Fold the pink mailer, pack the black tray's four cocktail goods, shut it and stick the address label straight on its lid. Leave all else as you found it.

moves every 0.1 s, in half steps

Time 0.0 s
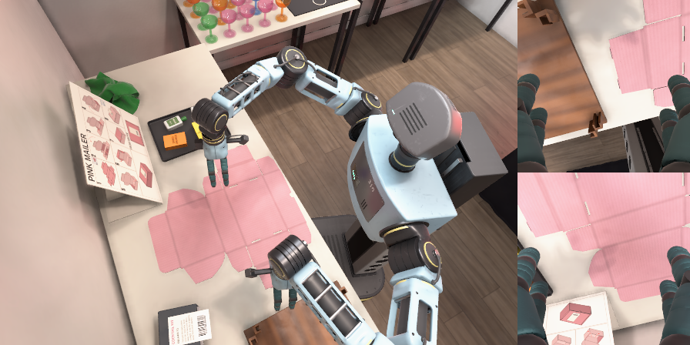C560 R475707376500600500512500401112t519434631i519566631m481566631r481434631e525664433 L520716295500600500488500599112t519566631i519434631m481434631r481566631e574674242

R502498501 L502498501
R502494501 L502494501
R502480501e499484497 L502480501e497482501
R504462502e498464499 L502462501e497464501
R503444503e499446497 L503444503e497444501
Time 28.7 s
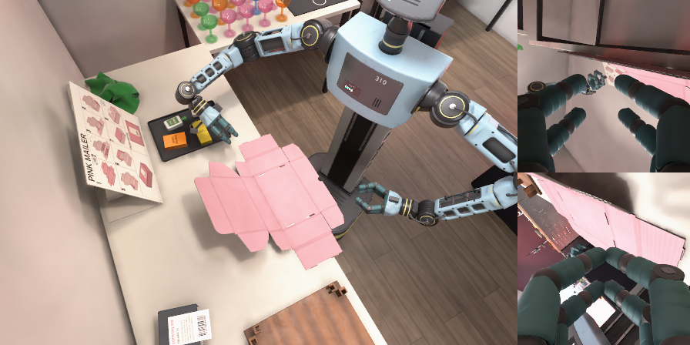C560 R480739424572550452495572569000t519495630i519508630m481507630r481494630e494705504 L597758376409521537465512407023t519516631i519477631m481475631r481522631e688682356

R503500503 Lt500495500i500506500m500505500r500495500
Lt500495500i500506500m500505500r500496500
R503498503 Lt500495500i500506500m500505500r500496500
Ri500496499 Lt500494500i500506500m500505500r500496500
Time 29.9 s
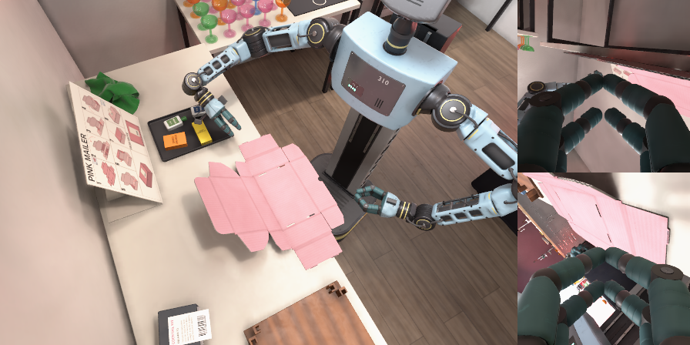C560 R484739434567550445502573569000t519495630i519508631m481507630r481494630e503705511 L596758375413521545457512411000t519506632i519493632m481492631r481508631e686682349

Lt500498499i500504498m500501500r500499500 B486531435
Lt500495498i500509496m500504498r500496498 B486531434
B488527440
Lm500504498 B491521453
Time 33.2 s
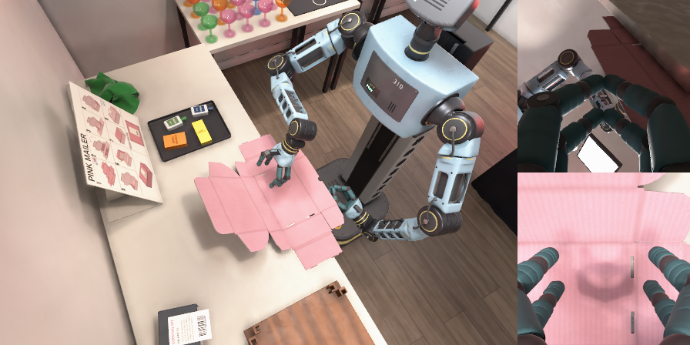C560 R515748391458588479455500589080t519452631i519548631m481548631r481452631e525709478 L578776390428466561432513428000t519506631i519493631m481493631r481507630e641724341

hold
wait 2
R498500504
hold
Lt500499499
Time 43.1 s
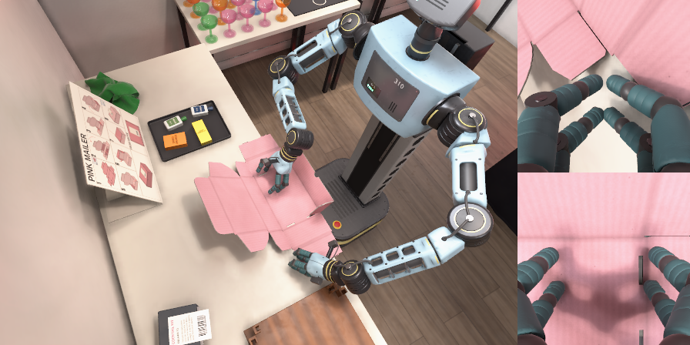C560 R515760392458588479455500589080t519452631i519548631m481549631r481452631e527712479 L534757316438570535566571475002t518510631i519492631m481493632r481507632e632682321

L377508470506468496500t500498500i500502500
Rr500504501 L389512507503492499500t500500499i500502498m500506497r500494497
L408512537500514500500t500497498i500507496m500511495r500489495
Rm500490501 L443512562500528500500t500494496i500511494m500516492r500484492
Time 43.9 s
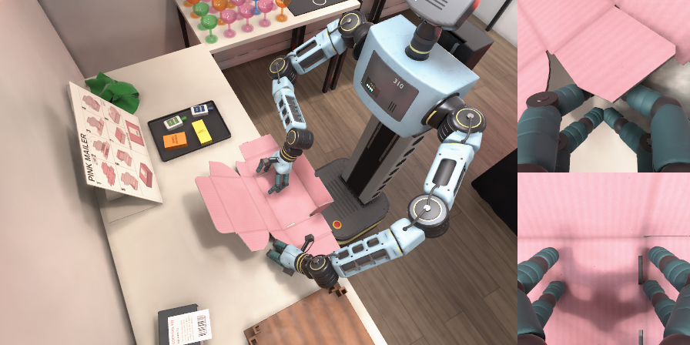C560 R515760392458588479455500589080t519452631i519548631m481548631r481452631e527712479 L520759326446571546562570465000t518508630i519494630m481494631r481506631e612688329

Rr500505501 L579502554500548500500m500506497r500494497
L576502559500544500500t500496498i500507497m500510495r500490495
L570502567500540500500t500493497i500511495m500513493r500486493
L562502577500532500500t500496498i500507497m500509495r500491495
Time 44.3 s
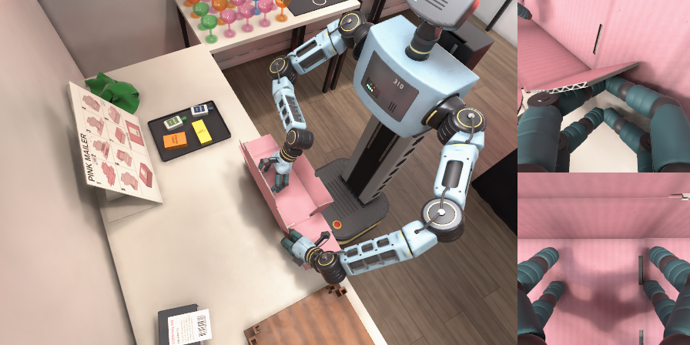C560 R515760392458588479455500589080t519452631i519548631m481548631r481452631e527712479 L531760334457571556553570453000t518507630i519495630m481494631r481506631e619685325

Rm500490500 L550502582500526500500t501500500i500501500m500504498r500496498
L530500588501520498500
L508500589501516498500m500504498
R501520503m500489501 L475498583t500499499i500501499
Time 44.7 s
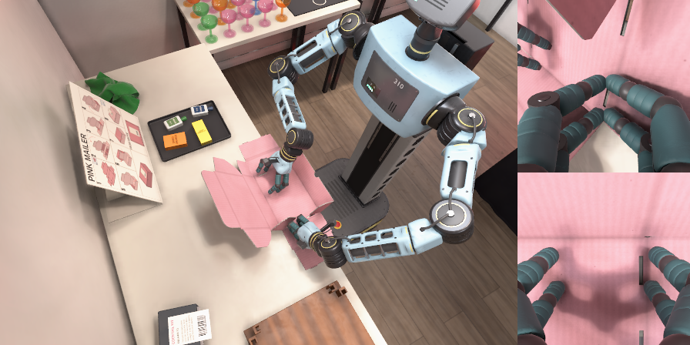C560 R515760392458588479455500589080t519452631i519548631m481549631r481452631e527712479 L537760349465571561547570446000t519509630i519495630m481494631r481507631e623683324

L451494570r500496498
L434496553502498501500i500502499m500503498
L430500538500492500500
L447502524
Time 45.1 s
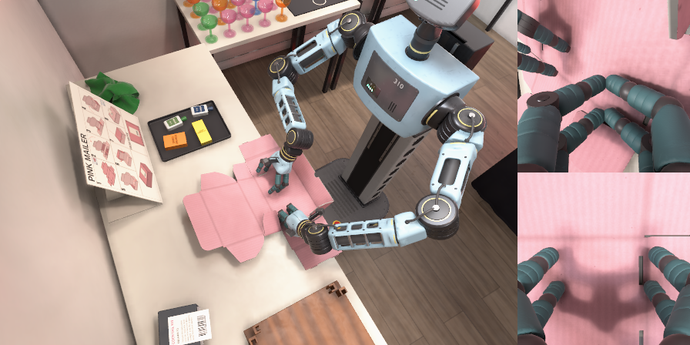C560 R515760392458588479455500589080t519452631i519548631m481549631r481452631e527712479 L528760358465571561547570446000t519509630i519495630m481495630r481507631e615684327

Lt500498500r500496498
Lm500502499
Rm500489502 L498498499
Rm500488502 L523488493500502500500i500503499
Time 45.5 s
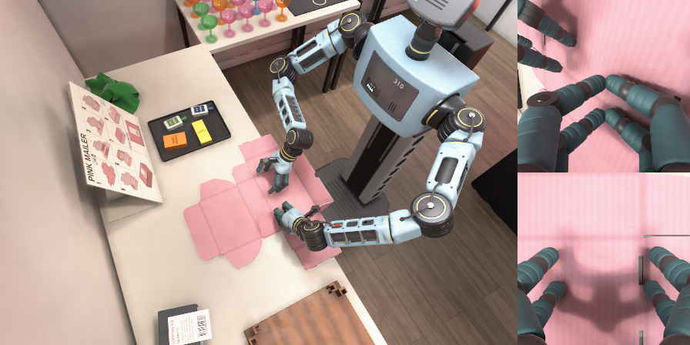C560 R515760392458588479455500589080t519452631i519548631m481549631r481452631e527712479 L526760359464571560548570447000t519508630i519495630m481495630r481508631e612684328

L549470485500508500500
L560444475499510502500r500496498
Rr500506501 L558420465498514505500
L550396463495518511500
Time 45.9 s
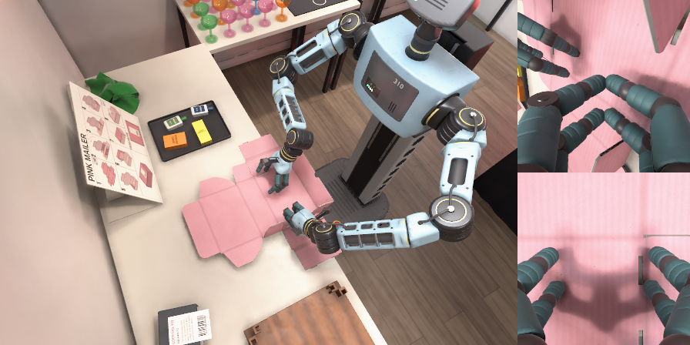C560 R515760392458588479455500589080t519452631i519548631m481548631r481451631e527712479 L533753356465571561545570445000t519508630i519495630m481494630r481507631e620679324

L541388468493522516500
L527412479493520515500
hold
L506480496m500502499
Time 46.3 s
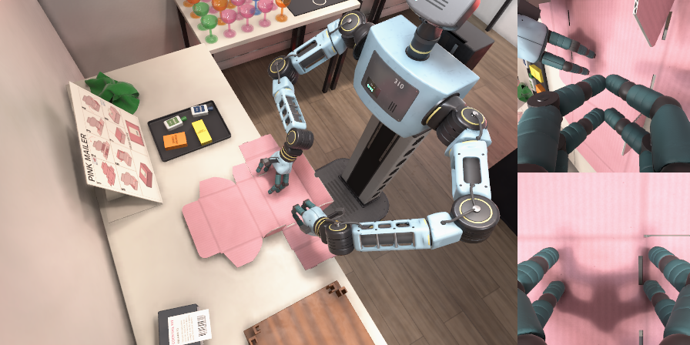C560 R515760392458588479455500589080t519452631i519548631m481548631r481452631e527712479 L539738351466571562533571438000t519508630i519495630m481494630r481507631e629673321

hold
hold
hold
L486500492492522523500t500501500i500499500m500498500r500501499
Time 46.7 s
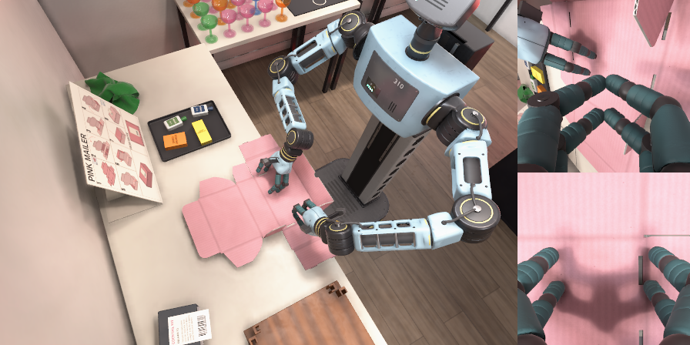C560 R515760392458588479455500589080t519452631i519548631m481548631r481452631e527712479 L539737351467570563533571438000t519508630i519495630m481494630r481507630e629673321

L475500482486544546500t500516502i500483503m500481503r500518503
L463498474481562566500t500530502i500466502m500463502r500536502
Rm500488501r500506501 L460498471479570574500t500533500i500462500m500461500r500539500
L460498471478572578500t500523499
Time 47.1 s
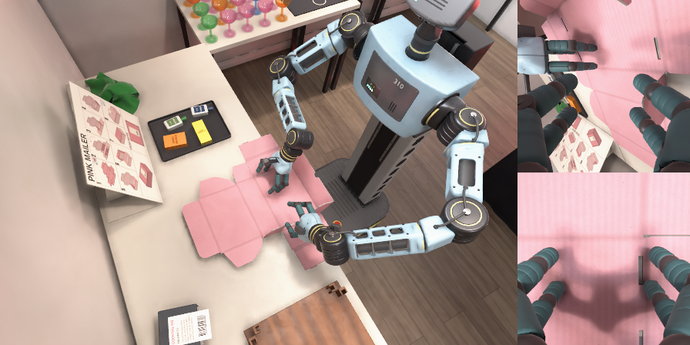C560 R515760392458588479455500589080t519452631i519548631m481548631r481452631e527712479 L534737347465565567486568428059t519539632i519463632m481460632r481540633e626678322

L459500470478572578500m500487498r500513498
L455502468478570578500
Rm500487501 L449508468481562570500i500498500m500499500
Rr500507501 L436526471492532538500
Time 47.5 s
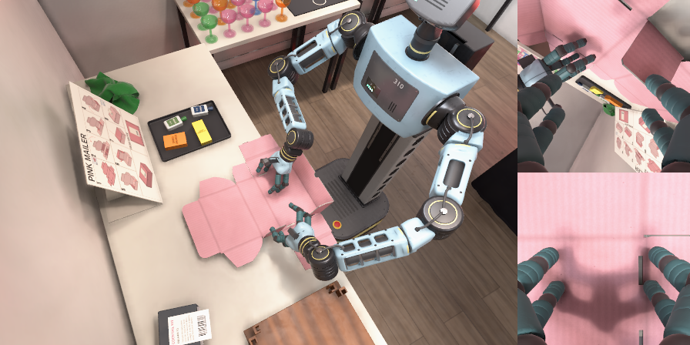C560 R515760392458588479455500589080t519452631i519548631m481548631r481452631e527712479 L526737342466558574437544436075t519545631i519454631m481452631r481547631e616685326

L427544478504498500500r500499500
L443560496509480480500m500501500
L470566513510478478500
L497560525r500499500
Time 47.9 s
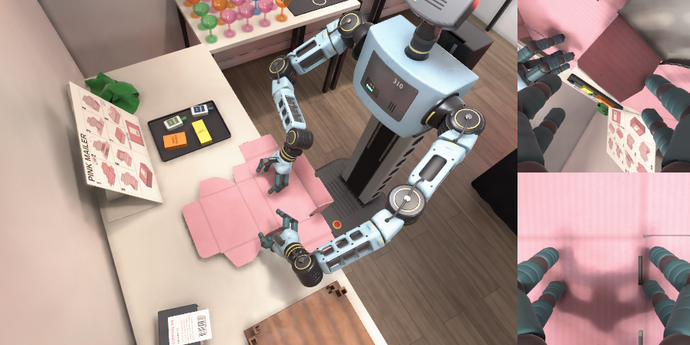C560 R515760392458588479455500589080t519452631i519548631m481548631r481451631e527712479 L518746341465557574444551435075t519546631i519454631m481453631r481547631e601691337

L512548527m500501500
L526524525494506508500
L538502522488520525500e558486454
Rr500508502 L549488518483534536500e560482455
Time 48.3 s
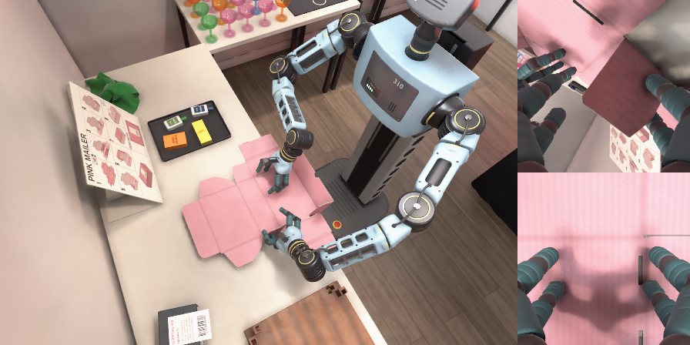C560 R515760392458588479455500589080t519452631i519548631m481548631r481451631e527712479 L522750345465558574439545435075t519546631i519454631m481453631r481547631e607693333

L555486514483542543500
L557492515482544545500
L556498512483546543500
Rr500508501 L555502514486542535500r500498500
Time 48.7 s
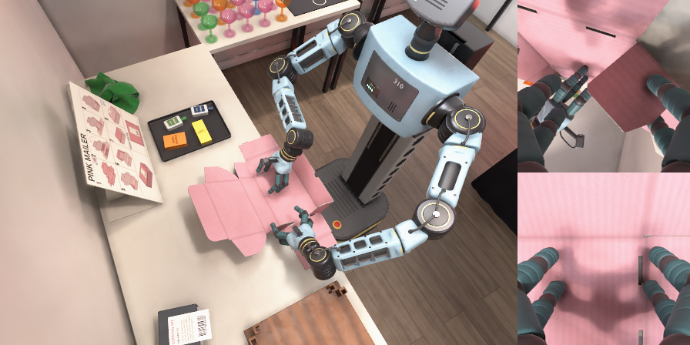C560 R515760392458588479455500589080t519452631i519548631m481548631r481451631e527712479 L531748347468557576417521449077t519547631i519454631m481453631r481548631e616691328

L554504516490534526500t499499500r500497500
L553504520498524510500t499499500i500501500m500501500r500498500
Rr500508501 L551504523504514495500t499495500i500507500m500507500r500493500
L547504526509506484500t500490500i500512500m500513500r500488500
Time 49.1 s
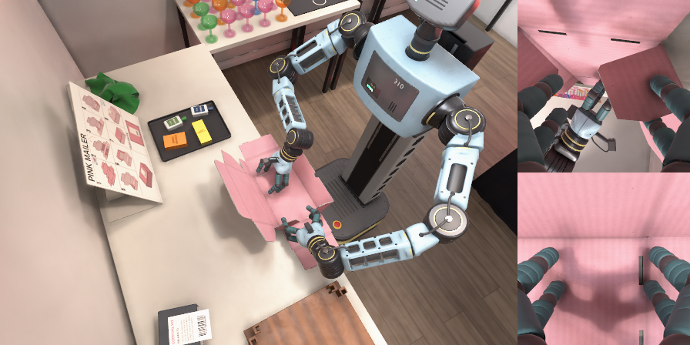C560 R515760392458588479455500589080t519452631i519548631m481549631r481452631e527712479 L539748349474557578410514459076t519549631i519457631m481457631r481544631e622690325

L543506526511502481500t500487500i500514499m500515499r500485500
L532508521510502483500t500490500i500506500m500507500r500493500
L520506514t499496500i500499500m500499500r500501500
L501500503502502496500t499501501i500494501m500494501r500505501
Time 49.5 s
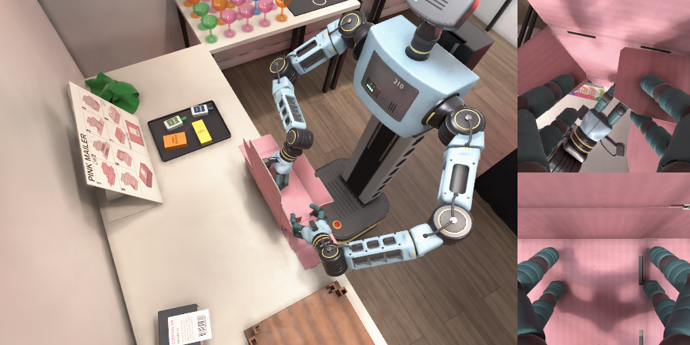C560 R515760392458588479455500589080t519452631i519548631m481549631r481452631e527712479 L544749352479556580411522461060t519541631i519465631m481465631r481536631e625690324

L484496493498500505500i500493500m500493500r500506500
Rm500486501 L465496484494500513500t500502500i500494500m500494500r500506500
Rr500508500 L451500478492498518500t500503500m500495500
L445502477493494510500i500497500r500504500
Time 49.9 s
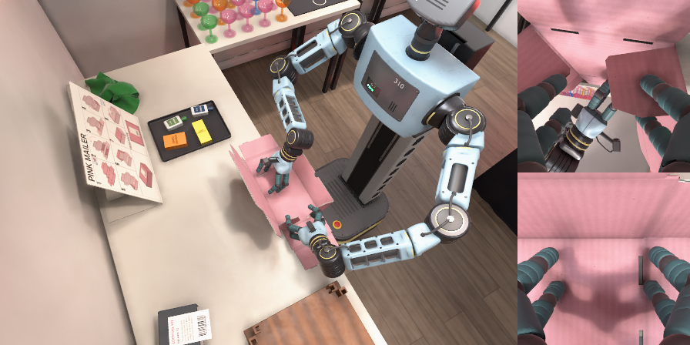C560 R515760392458588479455500589080t519452631i519548631m481548631r481452631e527712479 L541748350476556579410516460066t519541631i519459631m481459631r481540631e623690325

L445504481497486501500i500497500m500497500
L449504488504478486500t499504500r500502500
L455502493507474479500r500501500
L467502496509478480500
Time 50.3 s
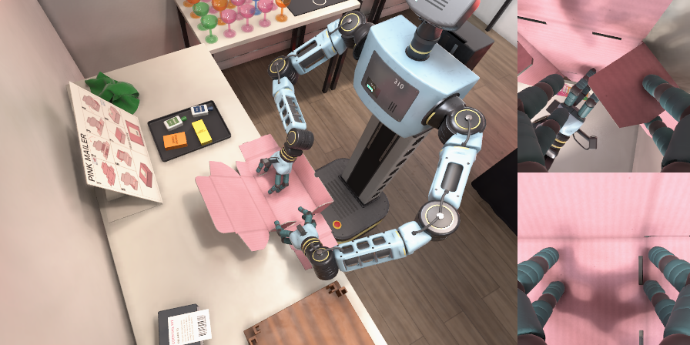C560 R515760392458588480456500590080t519452631i519548631m481548631r481452630e527712478 L532748347470557576415520451071t519543631i519456631m481456631r481546631e618691327

L480502500506486487500i500499500m500499500
Rr500509502
L495500502
hold
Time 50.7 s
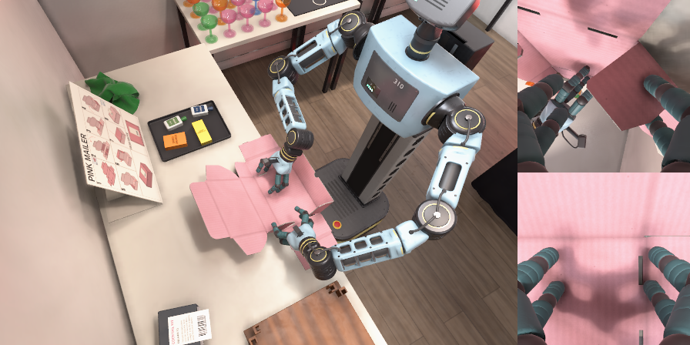C560 R515760392458588479455500589080t519452631i519548631m481548631r481452631e527712479 L530748347468557576418524448072t519544631i519456631m481456631r481546631e616691328

hold
R501502503t500505500i500495500m500491500r500508500 Lt500501500
R501482507500500500500m500494500r500506500
R503454523500506500500t500505500i500495500r500505500
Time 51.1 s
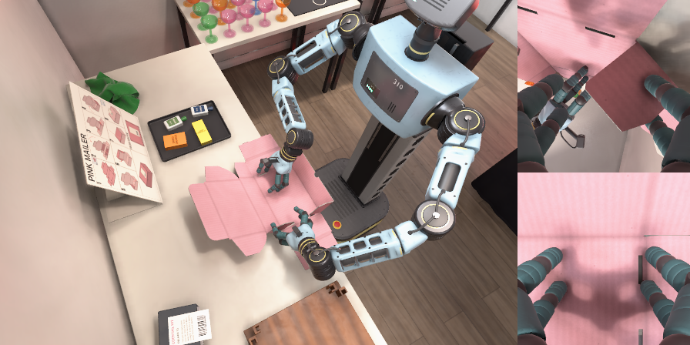C560 R515759392459589479455500589073t519456631i519545631m481544631r481455631e527712479 L530748347468557576418524448073t519545631i519456631m481456631r481546631e616691328

R503426541497518497500t500505500i500495500m500495500r500505500e480472520 Li500499500
R511422558496552489500t500505500i500495500m500495500r500505500e471450511
R513432568496586480500t500505500i500495500m500495500r500505500e463430499
R511446573497614472500t500505500i500495500m500495500r500505500e464424492
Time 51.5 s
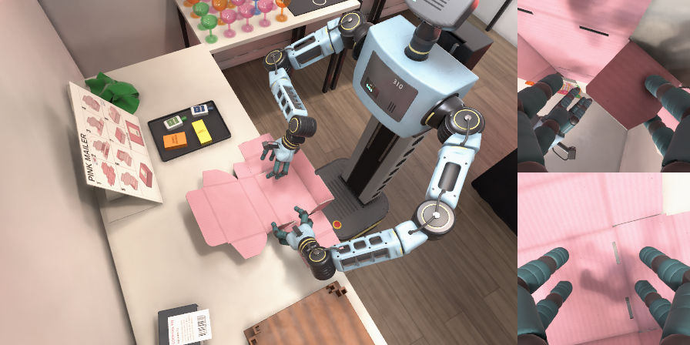C560 R516748400460591489483504598062t519462631i519539631m481539631r481460631e523706481 L530748347468557576418524448074t519545631i519455631m481456631r481545631e616691327

R503454576498626466500t500505500i500495500m500495500r500505500e469426497
R494456576499628460500t500505500i500495500m500495500r500505500e469420510 Lm500499500
R483460576498628455500t500505500i500495500m500495500r500505500e473426525
R470464570498628451500t500505500i500495500m500495500r500505500e481448537
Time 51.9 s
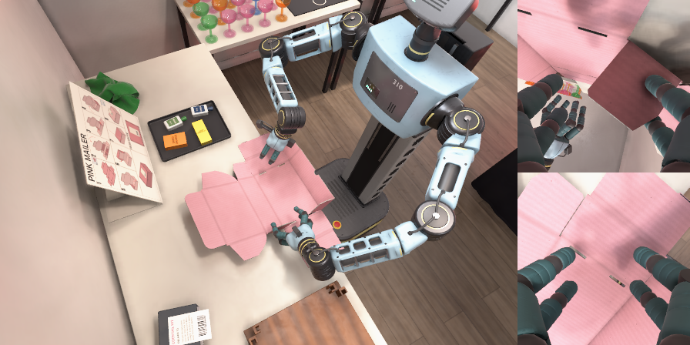C560 R515742412480598509550502587050t519468631i519534631m481534631r481466631e518694483 L530748347468557576418524448074t519545631i519455631m481455631r481545631e616691328

R458472562497628448500t500505500i500495500m500495500r500505500
R445482554495626447500t500505500i500495500m500495500r500505500
R435492547493626448500t500505500i500495500m500495500r500505500
R429504536489626451500t500505500i500495500m500495500r500505500
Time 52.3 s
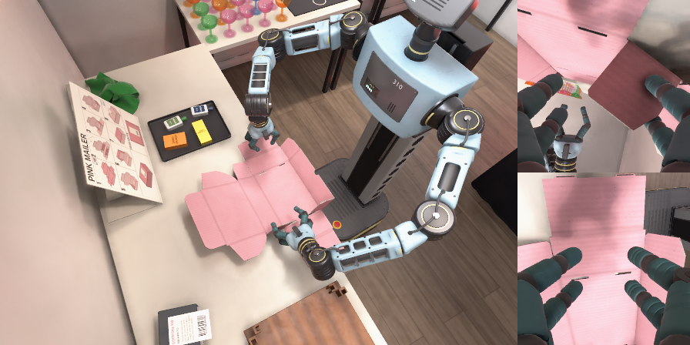C560 R507739421515599507592483535039t519474631i519529631m481528631r481471631e516692490 L530748347468557576418524448074t519545631i519455631m481455631r481545631e616691327

R424514527488626455500t500505500i500495500m500495500r500505500
R426524517486626458500t500505500i500495500m500495500r500505500
R427530511485626460500t500505500i500495500m500495500r500505500
R427534506484626462500t500505500i500495500m500495500r500505500
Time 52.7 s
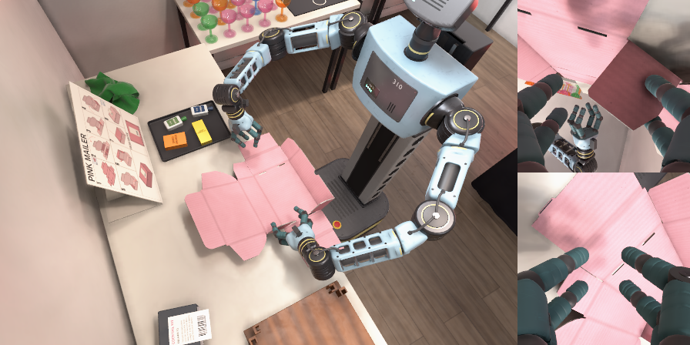C560 R496743422535592481588461472027t519480631i519523631m481523631r481477631e518695497 L530748347468557576418524448074t519545631i519455631m481455631r481545631e616691327

R427536502483628464500t500505500i500495500m500495500r500505500
R428538494481628465500t500505500i500495500m500495500r500505500
R428542485476628467500t500505500i500495500m500495500r500505500
R429544477472628470500t500505500i500495500m500495500r500505500
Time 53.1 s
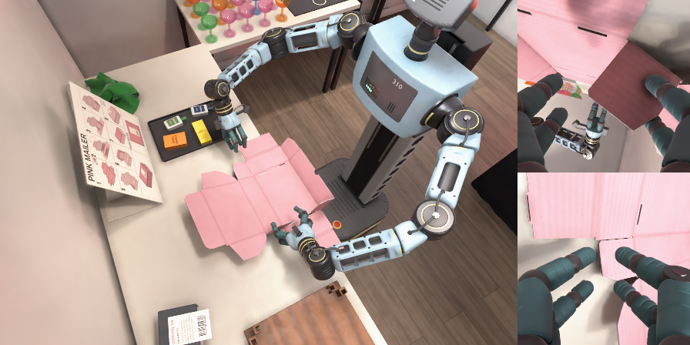C560 R484749420528581449541442430015t519486631i519517631m481517631r481482631e521700504 L530748347468557576418524448074t519545631i519455631m481455631r481545631e616691327

R432548471470626473500t500505500i500495500m500495500r500505500
R441550456475612478500t500505500i500495500m500495500r500505500
R452550441481592483500t500505500i500495500m500495500r500505500
R475544429489560491500t500505500i500495500m500495500r500505500
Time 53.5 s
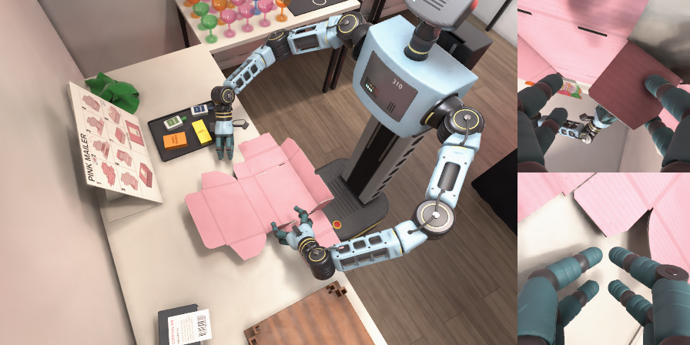C560 R474757413501572431489431428003t519492631i519512631m481511631r481488631e525706508 L530748347468557576418524448074t519545631i519455631m481455631r481545631e616691327

R498532427494532495500t500505500i500495500m500495500r500505500
R517520433498508499500t500503500i500495500m500495500r500505500
R527510442499496502500i500495500m500495500r500505500 Lt500501500i500499500m500499500r500501500
R522504462t500502499i500497499m500497499r500502499
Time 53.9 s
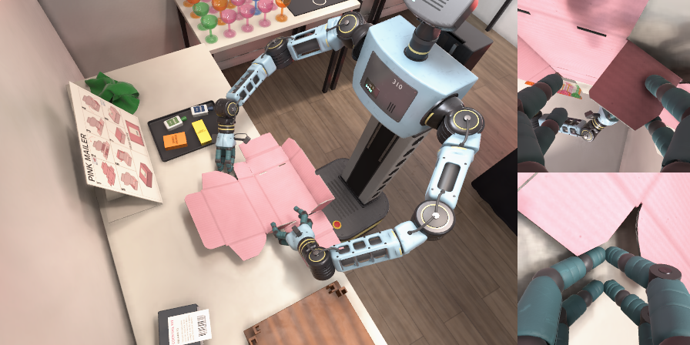C560 R475760403497571430483430430000t519495632i519508632m481507632r481493631e524709501 L530748347469557576418524448074t519545631i519455631m481455631r481545631e616691328

R516500479499494502500t500505498i500494497m500495498r500505498
Ri500494497
Rt500504498r500505498
hold
hold
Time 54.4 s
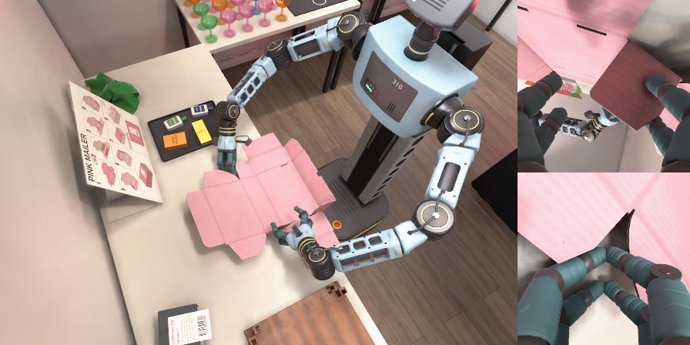C560 R476761401498571429484430430000t519496631i519508631m481506631r481493631e524709499 L530748347469557576418524448075t519546631i519455631m481455631r481546631e616691327

hold
hold
R503498499t500503499i500495498
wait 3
R504498502 L509474500496500500500t500506500i500494500m500494500r500506500
L519448502489502499500t500518500i500482500m500482500r500518500
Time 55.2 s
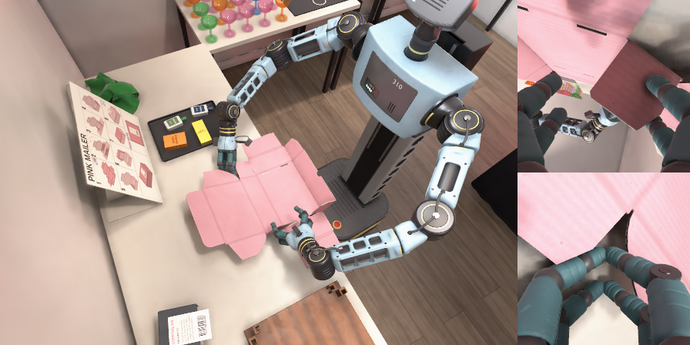C560 R476761401498571429484430430000t519495631i519508631m481506631r481493631e524709499 L530748347469557576418524448075t519546631i519454631m481454631r481546631e617691327

Rt500502499 L546428519468510498500t500517500i500482500m500482500e557428467
Ri500496498 L576426546446516497500
L598432569427520495500
Rt500502498m500496498 L604444585420522492500
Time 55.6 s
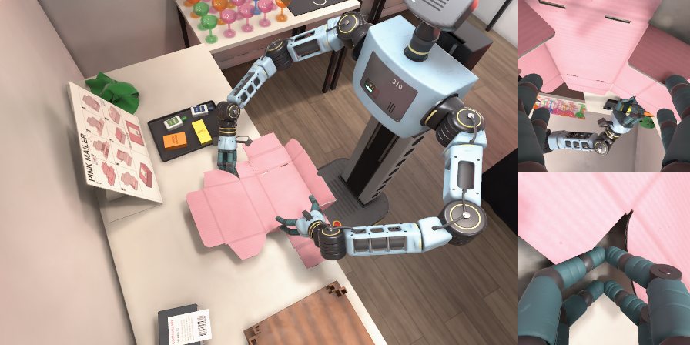C560 R476761401498571429484430430000t519495631i519508631m481506631r481493631e524709499 L537738350473571565416516448111t519564631i519437631m481437631r481563631e628678322

Ri500496498 L593470600415522483500
Rr500504498 L574500608415520474500
L554530608416514466500
L540552600424510465500
